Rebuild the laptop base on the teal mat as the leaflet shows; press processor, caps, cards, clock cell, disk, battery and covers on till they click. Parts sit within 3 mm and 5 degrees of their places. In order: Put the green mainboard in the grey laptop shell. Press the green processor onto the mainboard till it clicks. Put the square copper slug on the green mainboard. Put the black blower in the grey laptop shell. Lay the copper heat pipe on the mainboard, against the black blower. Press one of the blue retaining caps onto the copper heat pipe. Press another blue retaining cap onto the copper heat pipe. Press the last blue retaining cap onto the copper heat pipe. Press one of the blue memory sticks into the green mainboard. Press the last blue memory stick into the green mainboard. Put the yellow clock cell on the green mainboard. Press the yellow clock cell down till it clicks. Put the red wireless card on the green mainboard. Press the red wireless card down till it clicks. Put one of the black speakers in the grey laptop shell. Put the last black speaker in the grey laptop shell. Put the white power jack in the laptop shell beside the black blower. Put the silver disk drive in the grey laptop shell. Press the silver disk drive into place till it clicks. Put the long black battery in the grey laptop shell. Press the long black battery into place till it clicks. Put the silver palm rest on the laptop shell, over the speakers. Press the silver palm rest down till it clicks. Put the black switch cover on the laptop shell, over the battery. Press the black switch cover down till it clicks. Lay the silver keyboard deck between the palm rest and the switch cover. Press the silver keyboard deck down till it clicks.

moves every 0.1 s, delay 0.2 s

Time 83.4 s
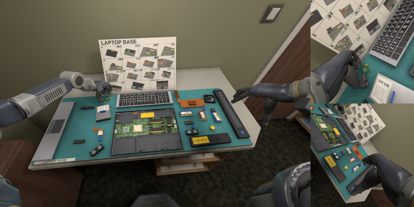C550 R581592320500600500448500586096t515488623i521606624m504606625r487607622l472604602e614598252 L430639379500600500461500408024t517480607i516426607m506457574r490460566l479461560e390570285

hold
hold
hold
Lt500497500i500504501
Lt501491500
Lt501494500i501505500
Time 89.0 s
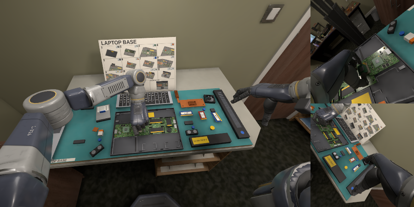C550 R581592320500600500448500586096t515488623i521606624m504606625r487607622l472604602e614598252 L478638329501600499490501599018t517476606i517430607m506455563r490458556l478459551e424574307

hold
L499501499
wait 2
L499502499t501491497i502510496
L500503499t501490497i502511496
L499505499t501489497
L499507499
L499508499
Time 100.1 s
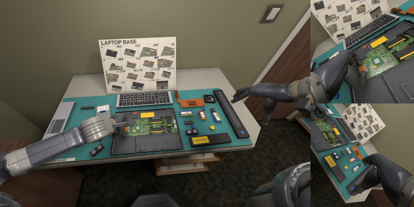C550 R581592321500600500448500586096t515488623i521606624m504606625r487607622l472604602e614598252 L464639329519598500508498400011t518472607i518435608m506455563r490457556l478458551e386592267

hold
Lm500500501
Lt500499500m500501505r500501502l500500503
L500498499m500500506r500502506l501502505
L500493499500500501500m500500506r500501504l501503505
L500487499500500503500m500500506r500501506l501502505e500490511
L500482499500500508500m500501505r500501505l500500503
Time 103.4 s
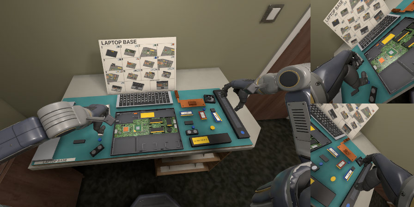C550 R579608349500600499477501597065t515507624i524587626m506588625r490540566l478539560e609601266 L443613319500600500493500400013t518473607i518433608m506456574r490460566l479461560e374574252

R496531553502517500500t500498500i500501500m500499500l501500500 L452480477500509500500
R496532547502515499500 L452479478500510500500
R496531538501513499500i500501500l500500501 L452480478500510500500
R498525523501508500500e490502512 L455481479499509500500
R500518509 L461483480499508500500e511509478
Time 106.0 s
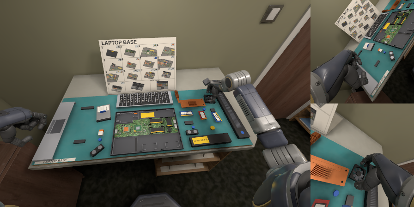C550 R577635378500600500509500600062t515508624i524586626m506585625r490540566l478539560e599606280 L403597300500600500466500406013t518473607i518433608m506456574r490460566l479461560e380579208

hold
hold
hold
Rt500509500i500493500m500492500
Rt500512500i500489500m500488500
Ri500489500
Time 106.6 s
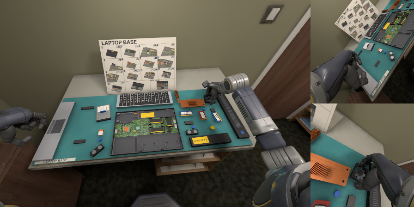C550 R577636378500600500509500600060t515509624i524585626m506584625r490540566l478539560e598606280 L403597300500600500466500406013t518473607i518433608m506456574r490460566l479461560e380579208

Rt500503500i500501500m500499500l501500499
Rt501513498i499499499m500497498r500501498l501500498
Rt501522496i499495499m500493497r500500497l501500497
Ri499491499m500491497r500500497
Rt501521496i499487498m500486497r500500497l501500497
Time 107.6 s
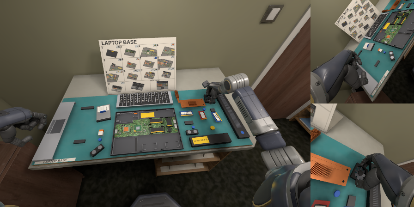C550 R577636378500600500509500600050t515514624i524580625m506580625r490540560l479539554e598606280 L403597300500600500466500406013t518473607i518433608m506456574r490460566l479461560e380579208

R497482498500498500500
R492471496500496500500
R478472493500490500500r499501499l500501499e505489508
R459483488500482500500e501494507
R446493484500476500500e496500506
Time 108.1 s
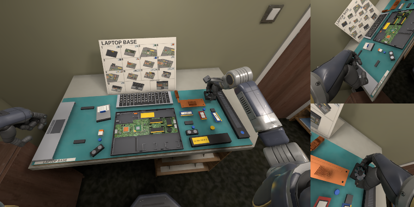C550 R572626377500600500501500600050t515514624i524580625m506580625r490541557l479539552e600602283 L403597300500600500466500406013t518473607i518433608m506456574r490460566l479461560e379579208

R442498482500474500500r500501499l500501499e493502507
R441500482500474500500e491501510
R441500482500475500500e489499513
R442499483500475501500e487498516
R442499483500474501500e485497518
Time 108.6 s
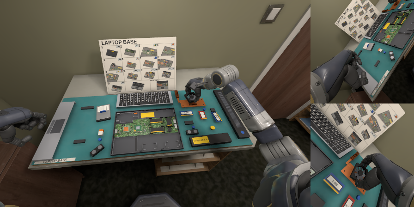C550 R541625368501600500456500590050t515514624i524580625m506580625r490542556l478541551e596602287 L403596300500600500466500406013t518473607i518433608m506456574r490460566l479461560e379579208

R442500482499474500500e483495521
R442500482500474500500e480494522
R442499483500474501500e477494523
R443499483500475501500e473492524
R443499483500475501500e469491524
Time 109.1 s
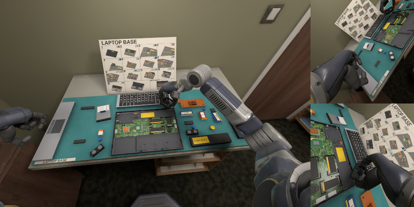C550 R509625359501600500418501558050t515514624i524580625m506580625r490542556l478541551e586600299 L403597300500600500466500406013t518473607i518433608m506456574r490460566l479461560e380579208

R442499482500474501500e465490524
R442499482500474501500e461489523
R443499483500475500500e456488521
R448501484500477500500e456489516
R456504486500481501500e461492510
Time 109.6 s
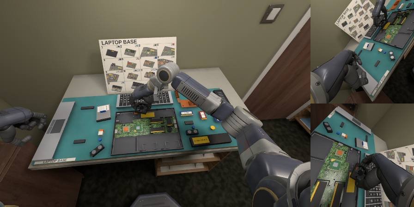C550 R477624350501600500401501512050t515514624i524580625m506580625r490542556l478541551e566593311 L403596300500600500466500406013t518473607i518433608m506456574r490460566l479461560e380579208

R471507490500487501500e473496505
R487510495500493501500
R497509498
hold
hold
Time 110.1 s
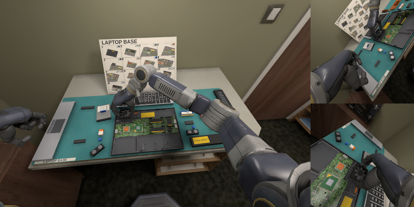C550 R463628346500600499400500491050t515514624i524580625m506580625r490542556l478541551e554592314 L403596300500600500466500406013t518473607i518433608m506456574r490460566l479461560e380579208

hold
R501502499501500500500
R501505499
R502507500
R502509500
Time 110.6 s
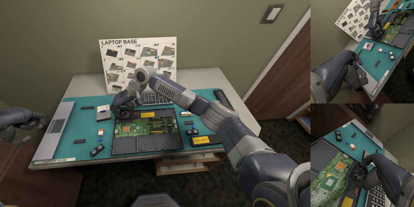C550 R462630346500600500400500491050t515514624i524580625m506580625r490542556l478541551e554592314 L403596300500600500466500406013t518473607i518433608m506456574r490460566l479461560e380579208

R502510499501499500500
R502509499
R502506499
R501503499
R501501499
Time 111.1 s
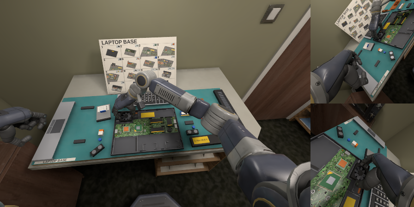C550 R463635346501600501401501490050t515514624i524580625m506580625r490542556l478541551e554595312 L403596300500600500466500406013t518473607i518433608m506456574r490460566l479461560e380579208

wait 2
Rt500511499i500495500m499494499
Rt501500500i500499500m500499500
R501499499t500498500i500501500m500501500
Rt500497500i500503500m500503500
Rt500497500i500504500m500504500
hold
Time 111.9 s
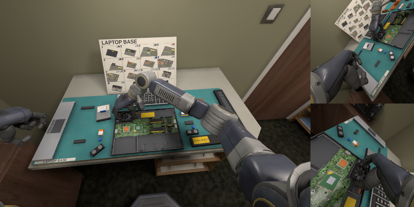C550 R463635346501600501401501490054t516512624i524581625m506581625r490542556l478541551e554595312 L403596300500600500466500406013t518473607i518433608m506456574r490460566l479461560e380579208

Rt500497500i500501500m500501500
Rt500499500r500498503l501498502
Rr500498506l500498505
Rr500499505
R501497499r500500503l500500503
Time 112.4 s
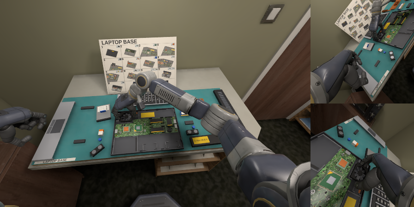C550 R463635346501600501401501490060t515509624i524584625m506584625r490540559l479539553e554595312 L403596300500600500466500406013t518473607i518433608m506456574r490460566l479461560e380579208

R501494499r500501504l501500502
R501487499
R501480499l500500502
R501478500r500500502l500500502
R501481499499500501500
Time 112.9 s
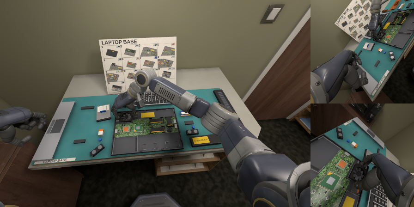C550 R463630346501600501401501490060t515509624i524584625m506584625r490541564l479539557e554593313 L403596300500600500466500406013t518473607i518433608m506456574r490460566l479461560e380579208

R501488498r500499501
R501494499500500500500l500500501
hold
hold
hold
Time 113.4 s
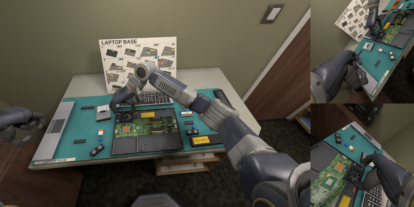C550 R463624346500600500401500490060t515509624i524584625m506584625r490540566l478539560e554591314 L403596300500600500466500406013t518473607i518433608m506456574r490460566l479461560e380579208

hold
hold
R502500500
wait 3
R507499500500504500500m500501500e508498500
R516499503500508500500
R530500508500515500500
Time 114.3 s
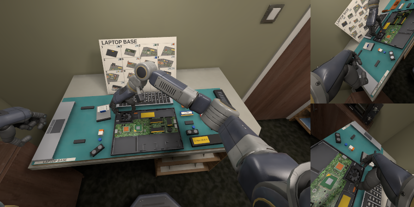C550 R463625346500600500400500490060t515509624i524584625m506584625r490540566l478539560e555590314 L403596300500600500466500406013t518473607i518433608m506456574r490460566l479461560e380579208

R542500511500522500500
R550499513500527500500
R554499513500529500500e541511481
R555500514500530500500e538510479
R554500515500530500500e532510478
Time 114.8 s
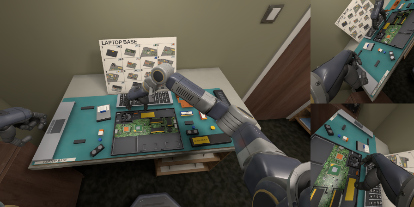C550 R483625352500600500404500528060t515509624i524584625m506585625r490540566l478539560e574597307 L403596300500600500466500406013t518473607i518433608m506456574r490460566l479461560e380579208

R554500514500529500500e527509478
R555499514500529500500e523508479
R555499515500530499500e519507480
R554500515500530499500e515506482
R554500514500529500500e513504484
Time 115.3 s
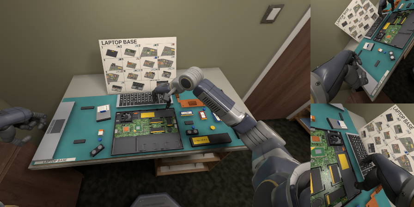C550 R513625360499600500434499575060t515509624i524584625m506585625r490540566l478539560e589602295 L403596300500600500466500406013t518473607i518433608m506456574r490460566l479461560e380579208

R554500514500529500500e511504486
R550504513500527499500e507504489
R542509511500523499500e504505491
R526513507500514500500
R510513502500505500500
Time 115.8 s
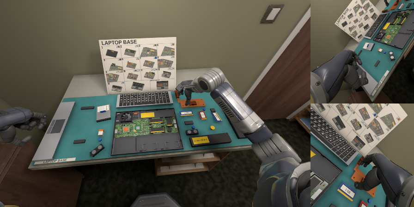C550 R541626368500600500482500598060t515509624i524584625m506585625r490540566l478539560e594605287 L403597300500600500466500406013t518473607i518433608m506456574r490460566l479461560e380579208

R502508500500501499500
hold
hold
hold
hold
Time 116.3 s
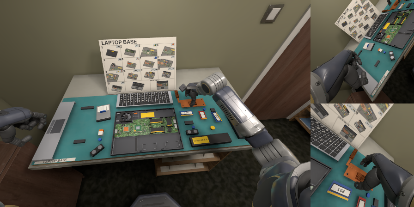C550 R546631370500600500491500600060t515509624i524584625m506585625r490540566l478539560e594606285 L403596300500600500466500406013t518473607i518433608m506456574r490460566l479461560e380579208

hold
hold
R500499499
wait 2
R500503499
R500507498
R500511498
R500512499
R501510499
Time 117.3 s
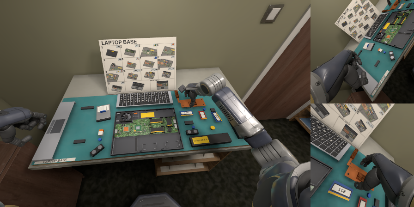C550 R545633369500600500491500600060t515509624i524584625m506585625r490540566l478539560e593608284 L403596300500600500466500406013t518473607i518433608m506456574r490460566l479461560e380579208

R501507499
hold
hold
hold
Rt500509500i500492500m500492500
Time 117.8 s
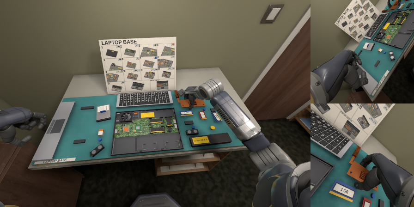C550 R545637369500600500491500600060t515509624i524584625m506585625r490540566l478539560e593609283 L403596300500600500466500406013t518473607i518433608m506456574r490460566l479461560e380579208

Rt500512500i500488500m500488500
Rt500507500i500493500m500492500
Rt500509499m500498499r500500499l501500499
Rt501524495i499491498m500492497r500500497l501501497
Rt503537490i498484497m499485495
Ri498483497r500500497l501500497
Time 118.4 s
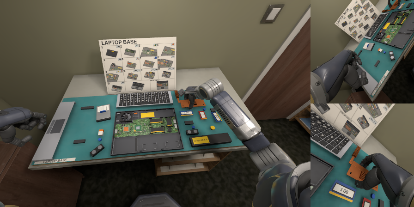C550 R545637369500600500491500600050t515514624i524579626m506579625r490540565l479539559e593609283 L403596300500600500466500406013t518473607i518433608m506456574r490460566l479461560e380579208

Rt503537489i498479496m499481495r500500497l500500498
Rl500500498
Rr500500497l500500498
Rr500500497l500501498
R501497499
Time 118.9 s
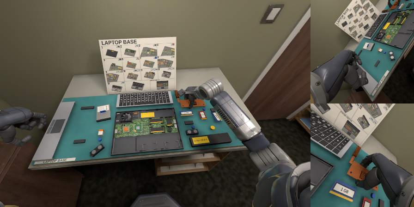C550 R545637369500600500491500600048t515516624i524579625m506579625r490540561l479540555e593609283 L403596300500600500466500406013t518473607i518433608m506456574r490460566l479461560e380579208

R501492499r500501498l500501498
R499482499
R497471498e505486512
R488469492r499501499l500501499
R471476484
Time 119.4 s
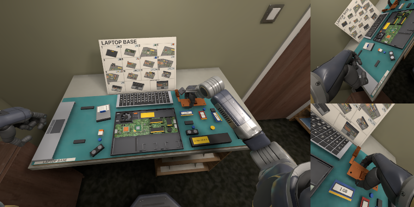C550 R545632369500600500491500600048t515516624i524579625m506579625r491541558l478541552e594606285 L403596300500600500466500406013t518473607i518433608m506456574r490460566l479461560e379579208

R459486478
R454494475r500501499e484500515
R453498474e481500515
R453499474e477501516
R453499474e474500517
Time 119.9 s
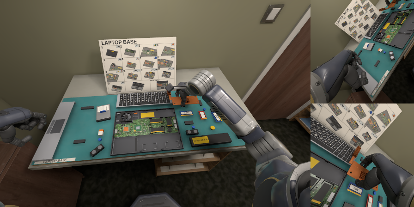C550 R526623359500600500491500600048t515516624i524579625m506579625r490542557l478542551e587605293 L403596300500600500466500406013t518473607i518433608m506456574r490460566l479461560e380579208

R453499475e471499518
R453499475e468498518
R453499474e465497518
R454499474e463496516
R454499475e460495514
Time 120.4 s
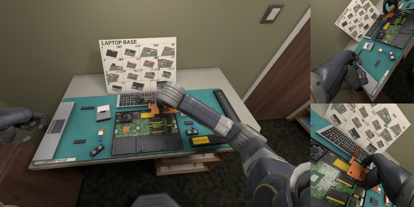C550 R500624346500600500491500600048t515516624i524579625m506579625r490542556l478542551e570605303 L403597300500600500466500406013t518473607i518433608m506456574r490460566l479461560e380579208

R454499475e458495511
R454499474e456494509
R459502477e462496504
R469510482e472500499
R481514489e485503496
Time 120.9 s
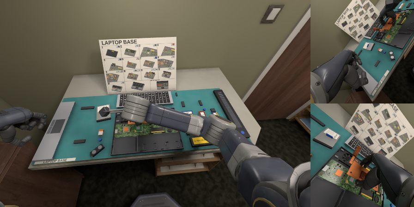C550 R474624332500600500491500600048t515516624i524579625m506579625r490542556l478542551e548602308 L403596300500600500466500406013t518473607i518433608m506456574r490460566l479461560e380579208

R493514495e495505496
R500509498e501504497
Re501502499
hold
hold
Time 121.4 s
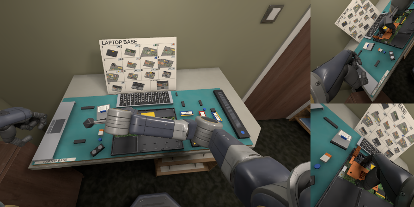C550 R467630328500600500491500600048t515516624i524579625m506579625r490542556l478542551e544604306 L404597300500600500466500406013t518473607i518433608m506456574r490460566l479461560e380579208

hold
R501501499
R501504499
R501507498500499501500
R500508498
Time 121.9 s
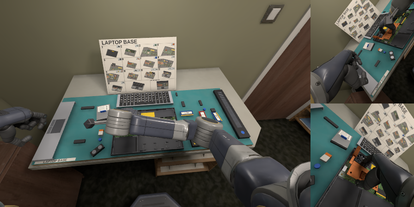C550 R467631328500600500491500600048t515516624i524579625m506579625r490542556l478542551e545604306 L403596300500600500466500406013t518473607i518433608m506456574r490460566l479461560e380579208

R500506498
R501503499
R501501499
hold
hold
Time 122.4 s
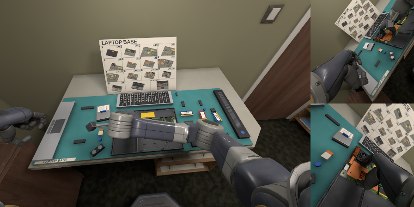C550 R467635328499600500490500600048t515516624i524579625m506579625r490542556l478542551e546606305 L403596300500600500466500406013t518473607i518433608m506456574r490460566l479461560e380579208

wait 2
R501499499t502529493i499485498m500486497
Rt500510499i500495500m500495499
Rt500499500i500501500m500501500
Rt500498500i500502500m500502500
Rt500497500i500503500m500503500
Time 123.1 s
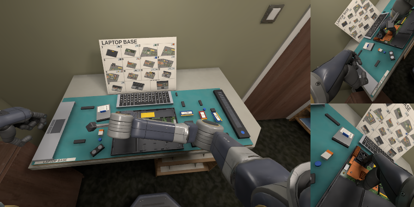C550 R467635328499600500490500600050t515515625i524580626m506580626r490542556l478542551e546606305 L403596300500600500466500406013t518473607i518433608m506456574r490460566l479461560e380579208

Rt500497500i500504500m500504500
Rt500494500i500504500m500504500r500500503l501498502
Rt500497500i500501500m500501500r500499504l500499503
Rr500498507l500498506
Rt500501500m501499500
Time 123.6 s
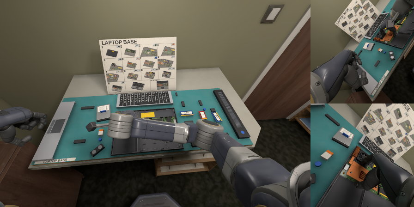C550 R467634328499600500490500599060t515509625i524585626m506584625r490542559l479540553e546606305 L403596300500600500466500406013t518473607i518433608m506456574r490460566l479461560e380579208

R501499500r500499505l500500503
R501496499r500500502l501500502
R501491499r500500502
R501483499
R501478499l500500501
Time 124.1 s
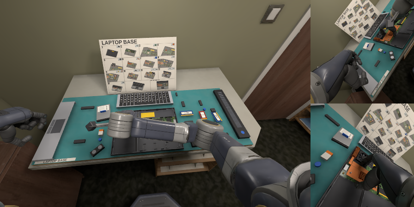C550 R467633328499600500490500599059t515510625i524584626m507583626r490540565l479539558e545605305 L403596300500600500466500406013t518473607i518433608m506456574r490460566l479461560e380579208

R501480499e495488508
R501484499500500499500
R501491499
R501497499
hold
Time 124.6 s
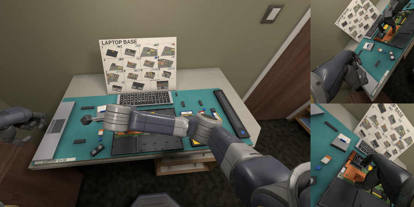C550 R467624328500600500490500600059t515510625i524584626m507583626r490540566l478539559e543601308 L403596300500600500466500406013t518473607i518433608m506456574r490460566l479461560e380579208

hold
hold
hold
R502500499
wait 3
Ri500501500
Rt500495501i498506501m499488496
Rt500487500i495514500m498470480
Rt500481499i494519499m499464462
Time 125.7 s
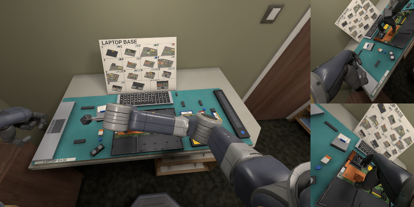C550 R467624328500600500490500600059t515509625i523586626m507581625r490540566l478539559e543601308 L403596300500600500466500406013t518473607i518433608m506456574r490460566l479461560e380579208

Rt500483498i493515497m501474459
hold
Rm501497488
Rm500499494
Rm500500495
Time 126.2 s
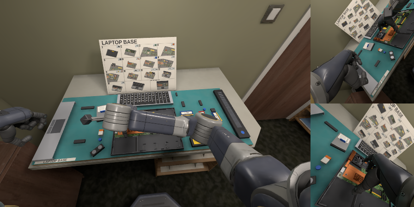C550 R467624328500600500490500600071t515488623i515605624m506544579r490540566l478539559e543601308 L403596300500600500466500406013t518473607i518433608m506456574r490460566l479461560e380579208

R502499500t500509502i500491502
R507499501t500516501i500483498
R514500503500499500500t500515499i500483496
R525500507500498500500t500511495i500487489
R536499511500497501500t500509490i501488485
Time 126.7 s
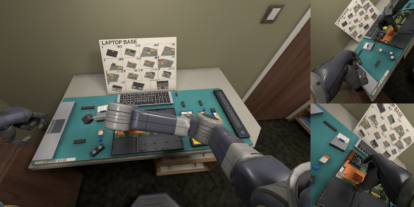C550 R470624329500600500490500599049t515502624i515589623m506544574r490540566l478539559e546602308 L403596300500600500466500406013t518473607i518433608m506456574r490460566l479461560e380579208

R544500513500497501500t501511484i501489488e543507492
R547500514500496500500t501510486i502490493e545506489
R548500514500496499500t501511491i501491498e544506484
R547499514500496500500t501510497i501492500e542506481
R547500514500497500500t501512499e541505478
